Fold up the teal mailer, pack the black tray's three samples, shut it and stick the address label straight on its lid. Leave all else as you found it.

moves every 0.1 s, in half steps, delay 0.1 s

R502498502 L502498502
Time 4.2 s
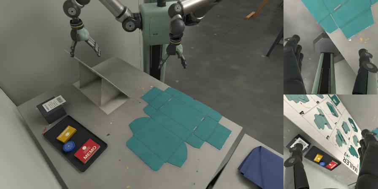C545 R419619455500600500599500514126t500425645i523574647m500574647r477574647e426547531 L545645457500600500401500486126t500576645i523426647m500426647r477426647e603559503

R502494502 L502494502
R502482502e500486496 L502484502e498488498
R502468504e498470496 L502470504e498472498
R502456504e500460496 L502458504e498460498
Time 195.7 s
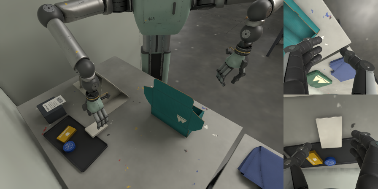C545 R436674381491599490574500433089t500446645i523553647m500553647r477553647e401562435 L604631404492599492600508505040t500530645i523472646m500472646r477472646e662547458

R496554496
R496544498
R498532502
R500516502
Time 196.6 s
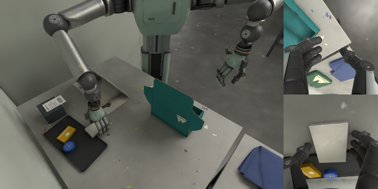C545 R435688380491599490574500433089t500446645i523553647m500553647r477553647e405570432 L604631404492599492600508505040t500530645i523472646m500472646r477472646e662547458

R500504502
R500504502e502514500
R500504502e502516500
R500498502e502502498
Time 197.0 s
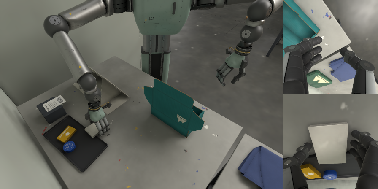C545 R435689380491599490574499432089t500446645i523553646m500553647r477553647e405571432 L604631404492599492600508505040t500530645i523472646m500472646r477472646e662547458

hold
hold
hold
hold
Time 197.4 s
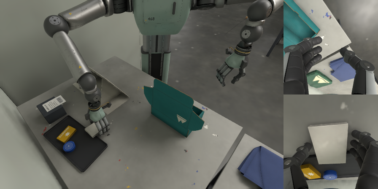C545 R435689380491599490574500433089t500446645i523553646m500553647r477553647e404572432 L604631404492599492600508505040t500530645i523472646m500472646r477472646e662547458

hold
hold
R498500502
R498502502
hold
R500502502
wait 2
Rt500503500i500496501m500497500r500497500
Rt500505500i500494500m500496500r500495500
Rm500496500
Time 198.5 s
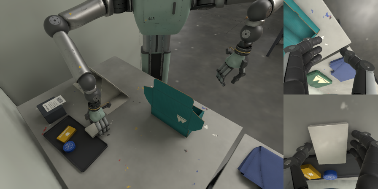C545 R435689380492599489574499433089t500446645i523553646m500553647r477553647e404572432 L604631404492599492600508505040t500530645i523472646m500472646r477472646e662547458

Rm500496500r500495500
Ri500494501m500496500r500495500
Ri500494501m500495500r500495500
Rt500502500m500495500r500495500
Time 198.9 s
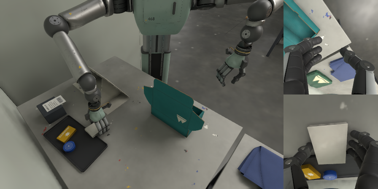C545 R436689379492599489574499432080t500450645i523550646m500548647r477547647e404572432 L604632404492599492600508505040t500530645i523472646m500472646r477472646e662547458

Rt500503500m500495500r500495500
Rt500503500i500495500m500495500r500495500
Rt500504500i500495500m500495500r500495500
Rt500499500m500495500r500499500
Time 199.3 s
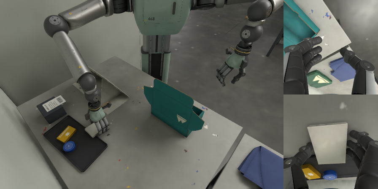C545 R436689379492599489574499432073t500452645i523549647m500542647r477542647e404572432 L604631404492599492600508505040t500530645i523472646m500472646r477472646e662547458

Ri500495500m500500499r500501500
Ri500494500
Rm500501500
Ri500494501
hold
R498502504i500494501
Ri500495500
hold
Ri500495500
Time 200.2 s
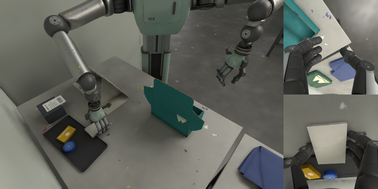C545 R436689379492599489574499432074t500451645i523543646m500542647r477542647e404572432 L604632404492599492600508505040t500530645i523472646m500472646r477472646e662547458

Ri500495500
Ri500495500
hold
Ri500495500
Ri500495500
hold
Ri500495500
hold
Ri500500501
Rt500507500i500497500m500497500r500497500
Rt500514499i500494500m500494500r500494500
Rt500518498i500491499m500491499r500491499
Ri500490499
Rt500516498i500488499m500490499r500490499
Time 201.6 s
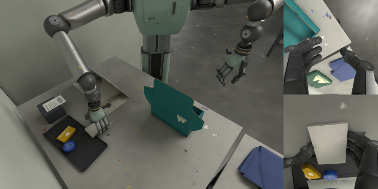C545 R435689380492599489574499432070t500454645i523541646m500541647r477541647e404572432 L604631404492599492600508505040t500530645i523472646m500472646r477472646e662547458

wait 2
R500478504
R504454502
R514438499502500502500
R520432499504500500500
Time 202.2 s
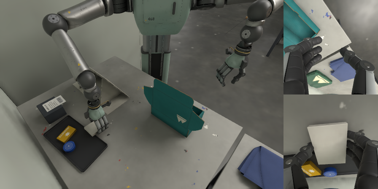C545 R436685379491599489574499433069t500454645i523540646m500540647r477541647e403569433 L603632404492599492600508505040t500530645i523472646m500472646r477472646e662547458

R531424492504500496500e509464488
R539422488506500494500e515462485
R543420486506502494500e519464481
R541426490506502494500e519468483
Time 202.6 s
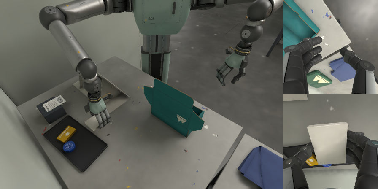C545 R442669378493599492574500433069t500454645i523540646m500540647r477541647e404562432 L604631404492599492600508505040t500530645i523472646m500472646r477472646e662547458

R526452493504500496500
hold
hold
hold
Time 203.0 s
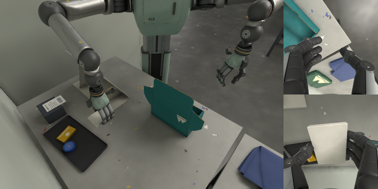C545 R448659376496600496574500432069t500454645i523540646m500540647r477541647e406557430 L604632404492599492600508505040t500530645i523472646m500472646r477472646e662547458

hold
hold
R518458503502500498500
R536418506504500496500e514448493
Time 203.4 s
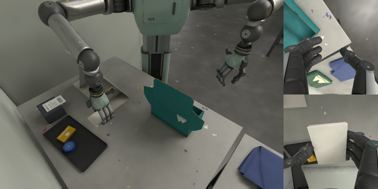C545 R448658377496600496574500432069t500454645i523540646m500540647r477541647e406557430 L604631404492599492600508505040t500530645i523472646m500472646r477472646e662547458

R544402508e525422491
R545406513504500498500e526426493
R553414523504502496500e526430497
R558428535e522446499
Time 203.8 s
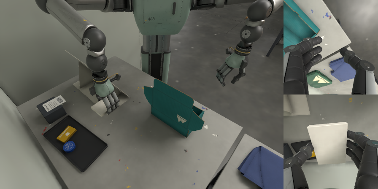C545 R458638379498600499574500432069t500454645i523540646m500540647r477541647e410544429 L604632404492599492600508505040t500530645i523472646m500472646r477472646e662547458

R563446552502500498500e524452499
R569462564e524456499
R570476568e524470493
R570486574e525482489
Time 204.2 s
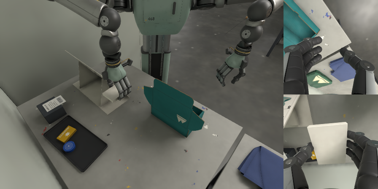C545 R472628391499600500573500432069t500454645i523540646m500540647r477541647e414532430 L604632404492599492600508505040t500530645i523472646m500472646r477472646e662547458

R570490572e529488484
R572492574e535488480
R572496572e543488476
R574498568500500498500e554488473
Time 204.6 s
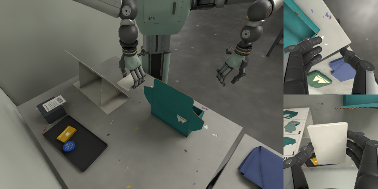C545 R487626407499600500573501432069t500454645i523540646m500540647r477541647e421528427 L604632404492599492600508505040t500530645i523472646m500472646r477472646e662547458

R579502564
R583508561
R585514555
R586520543
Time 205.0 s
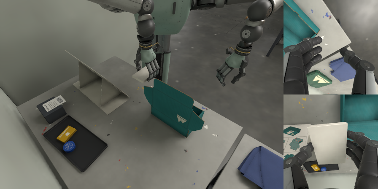C545 R505627420499600500573501432069t500454645i523540646m500540647r477541647e435527420 L604632404492599492600508505040t500530645i523472646m500472646r477472646e662547458

R585534521e596520467
R582546497e594528471
R572554472
R563558455
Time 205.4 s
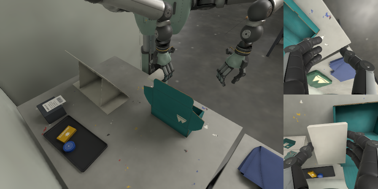C545 R524636423499600501573501432069t500454645i523540646m500540647r477541647e457531413 L604631404492599492600508505040t500530645i523472646m500472646r477472646e662547458

R559560451e559558481
R559560449e561558485
R557560451
R555558453
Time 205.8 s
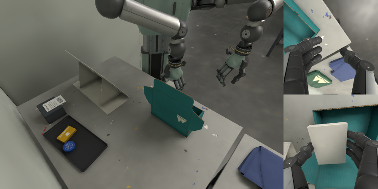C545 R538649412499600501573501432069t500454645i523540646m500540647r477541647e471542409 L604632404492599492600508505040t500530645i523472646m500472646r477472646e662547458

R546564458
R536570468
R521574479
R509574488e530548504
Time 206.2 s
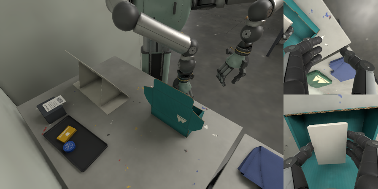C545 R548665403499600501573501432069t500454645i523540646m500540647r477541647e484554408 L604632404492599492600508505040t500530645i523472646m500472646r477472646e662547458

R502574494
R502570496498500500500
R502558498e516556505
R500546500e506554504
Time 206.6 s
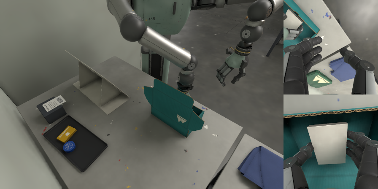C545 R550681402499600501573501432069t500454645i523540646m500540647r477541647e489565409 L604632404492599492600508505040t500530645i523472646m500472646r477472646e662547458

R498536502
R496530504
R498516502
R498504502
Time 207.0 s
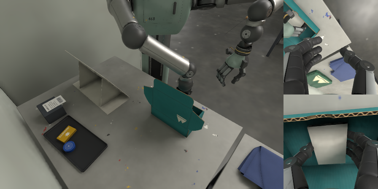C545 R550689401499600501573501432069t500454645i523540646m500540647r477541647e490574410 L604632404492599492600508505040t500530645i523472646m500472646r477472646e662547458

hold
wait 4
R496498502
hold
hold
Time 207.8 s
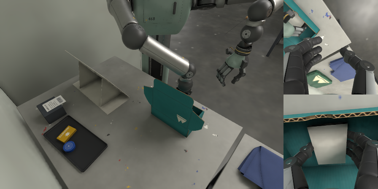C545 R550689401499600501573501432069t500454645i523540646m500540647r477541647e490574410 L604632404492599492600508505040t500530645i523472646m500472646r477472646e662547458

hold
hold
R498500502
R498504502
R498498502
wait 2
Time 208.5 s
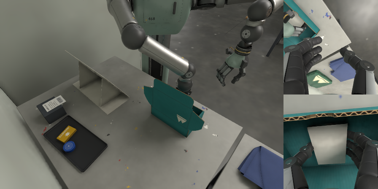C545 R549689401500600500573500432069t500453645i523540646m500540647r477540647e490574410 L604632404492599492600508505040t500530645i523472646m500472646r477472646e662547458

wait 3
Rt500515499i500492499m500493499r500493499
Rt500506500i500497500m500497500r500497500
Rt500499500i500501500m500501500r500501500
hold
Rt500499500i500501500m500501500r500501500
Ri500501500m500501500r500501500
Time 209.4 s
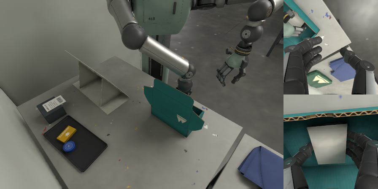C545 R549689401500600501573501432072t500452645i523541646m500541647r477542647e490574410 L604632404492599492600508505040t500530645i523472646m500472646r477472646e662547458

Rt500498500i500502500m500503500r500503500
Rt500494500i500508500m500508500r500507500
Rt500494500i500509500m500509500r500507500
Rt500497500i500507500m500506500
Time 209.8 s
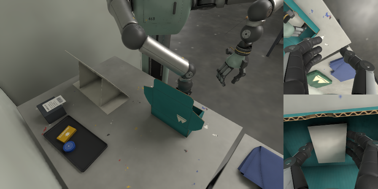C545 R549689401500600501573501432077t500450645i523543646m500544647r477544647e490574410 L604632404492599492600508505040t500530645i523472646m500472646r477472646e662547458

Rt500501500i500503500
hold
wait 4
R498496504
R498468506
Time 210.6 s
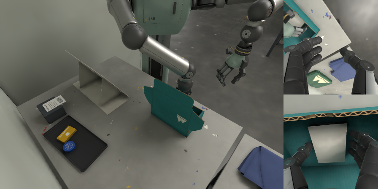C545 R549689401499600501573501432084t500448645i523549646m500549647r477549647e490574410 L604632404492599492600508505040t500530645i523472646m500472646r477472646e662547458

R496432506
R494410506
R492408508e480440493
R487408511500500500500e478434495
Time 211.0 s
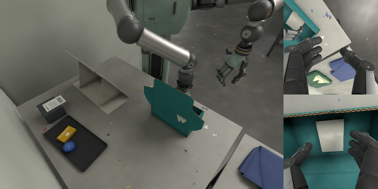C545 R549675402500600500573500432084t500448645i523549646m500549647r477549647e486567408 L604632404492599492600508505040t500530645i523472646m500472646r477472646e662547458

R481410517
R468416530500500500500
R452422541
R441430549
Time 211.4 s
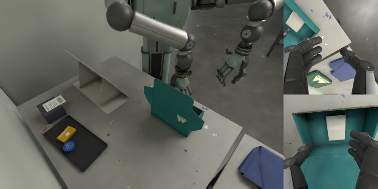C545 R543656407500600499573500432084t500448645i523549646m500549647r477549647e479553407 L604632404492599492600508505040t500530645i523472646m500472646r477472646e662546458

R437434555e438452505
R435436555e439442511
R433434556502500500500e439430519
R431438550e437436523
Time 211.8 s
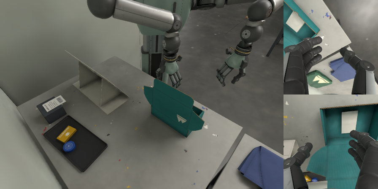C545 R529641418500600499574499432084t500448645i523549646m500549647r477549647e464542408 L604632404492599492600508505040t500530645i523472646m500472646r477472646e662547458

R426440540e426452526
R415448515e410466529
R408462489e400482533
R408474465e400492537
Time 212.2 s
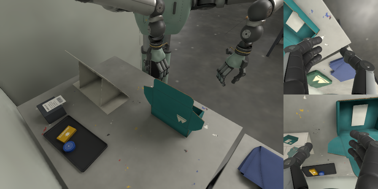C545 R512629424500600499574499432084t500448645i523549646m500549647r477549647e447530414 L604631404492599492600508505040t500530645i523472646m500472646r477472646e662547458

R409482449e409488543
R411488441e429480544
R415494437e438488541
R421500436e448506529
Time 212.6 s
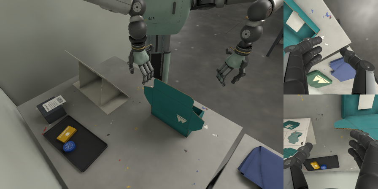C545 R493626412501600500574500432084t500448645i523549646m500549647r477549647e427527424 L604631404492599492600508505040t500530645i523472646m500472646r477472646e662547458

R422504430e459514522
R424506428e471516514
R426508428e477514511
R424510432e484514507
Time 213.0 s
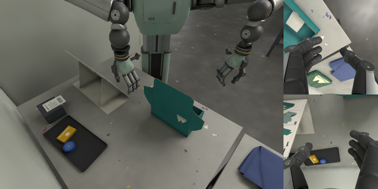C545 R477627395501600500574500432084t500448645i523549646m500549647r477549647e417529430 L604632404492599492600508505040t500530645i523472646m500472646r477472646e662547458

R421514436500498502500e486514505
R417522443500496502500e482524503
R414528453498496500500e478532505
R410538467498494500500
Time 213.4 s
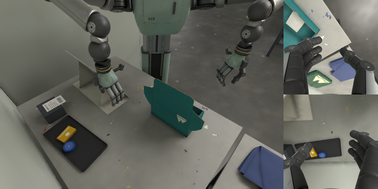C545 R459631381500600500575500434084t500448645i523549646m500549647r477549647e412533431 L604631404492599492600508505040t500530645i523472646m500472646r477472646e662547458

R407546477498492500500
R409548485500490502500
R410550491500490502500
R412552493498490500500e473542515
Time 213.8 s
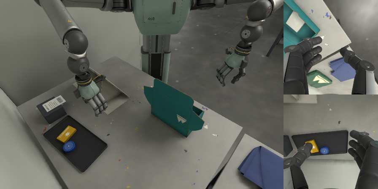C545 R439642376500600501579500439084t500448645i523549646m500549647r477549647e406540434 L603631404492599492600508505040t500530645i523472646m500472646r477472646e662547458

R410552493498490500500e475548513
R408552493500490500500e481546509
R410552491500488500500e490546501
R410552493500488502500e490546503
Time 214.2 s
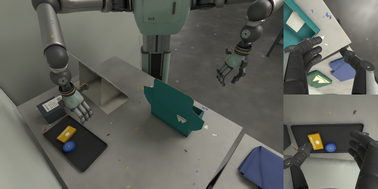C545 R420653373501600500584499445084t500448645i523549646m500549647r477549647e400549437 L603631404492599492600508505040t500530645i523472646m500472646r477472646e662547458

R412550493498490502500e496544500
R410552493498490500500e502544494
R412550491498490500500e509546488
R442532495500494502500
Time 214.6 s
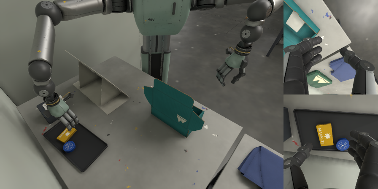C545 R400665371501600500588499452084t500448645i523549646m500549647r477549647e399559438 L603631404492599492600508505040t500530645i523472646m500472646r477472646e662547458

R478512501500498502500
hold
hold
hold
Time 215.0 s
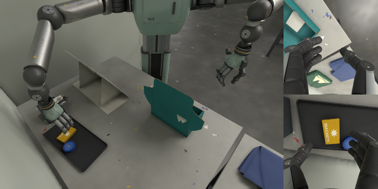C545 R394669370500600500589500454084t500448645i523549646m500549647r477549647e400563437 L603632404492599492600508505040t500530645i523472646m500472646r477472646e662547458

hold
R502498502
R504498502
R504498502
hold
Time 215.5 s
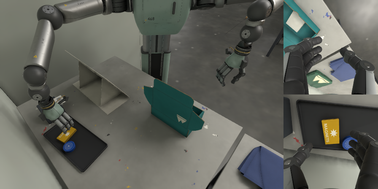C545 R395668370500600500589500454084t500448645i523549646m500549647r477549647e400563437 L603631404492599492600508505040t500530645i523472646m500472646r477472646e662547458

hold
R502524502500498500500t500505500i500497500m500497500r500497500
R500552502t500507500i500494500m500495500r500495500
R500562502500498500500
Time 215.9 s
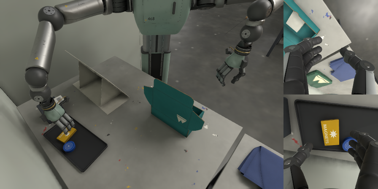C545 R395672370500600500589500454081t500450645i523548646m500549647r477548647e400564436 L603631404492599492600508505040t500530645i523472646m500472646r477472646e662547458

R500558500t500503500i500495500m500495500r500495500
R500544502498498500500r500497500
R502532502t500501500
R500526502t500499500
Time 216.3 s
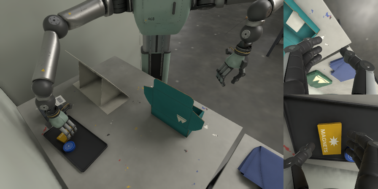C545 R395684370500600500590500455072t500454645i523543646m500543647r477543647e404571433 L603632404492599492600508505040t500530645i523472646m500472646r477472646e662547458

R500524502t500507500i500496500m500495500r500496500
R502512502t500501500i500499500m500499500r500499500
Rt500502500i500501500
Rt500499500i500502500m500502500r500502500
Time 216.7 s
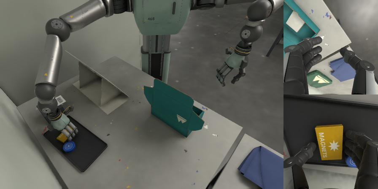C545 R395689370500600500590499456067t500456645i523541646m500541647r477541647e405575432 L603631404492599492600508505040t500530645i523472646m500472646r477472646e662547458

hold
Rr500501500
hold
R500500502
R500502502
R502504502
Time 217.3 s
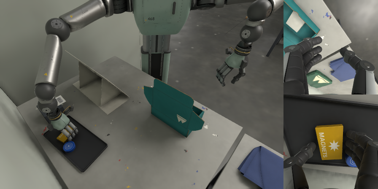C545 R395688370500600500590499455069t500456645i523543646m500542647r477542647e405575432 L603631404492599492600508505040t500530645i523472646m500472646r477472646e662547458

R502506502
R500506502
R500498502
hold
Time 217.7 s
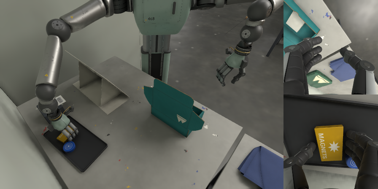C545 R395689370501600499590499455069t500456645i523543646m500542646r477542646e405575432 L604631404492599492600508505040t500530645i523472646m500472646r477472646e662547458

hold
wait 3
Rt500502500i500498500m500498500r500498500
Rt500505500i500495500m500495500r500495500
hold
